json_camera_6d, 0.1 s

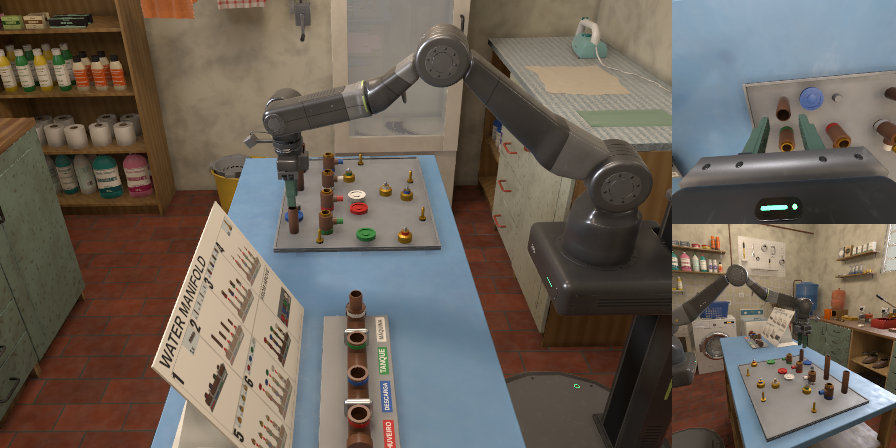R -106 -67 1419, 3 85 52, 1 -52 85, 42. Base. Camera 791, -3 -85 -52
{"arm": {"position": [-0.106, -0.067, 1.419], "rotation": [-0.999, 0.021, 0.026, 0.011, -0.521, 0.853], "gripper": 0.042}, "base": [0.000, 0.000, 0.000]}

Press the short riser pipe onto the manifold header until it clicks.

{"arm": {"position": [-0.105, -0.067, 1.418], "rotation": [-0.999, 0.021, 0.026, 0.011, -0.522, 0.853], "gripper": 0.042}, "base": [0.000, 0.000, 0.000]}
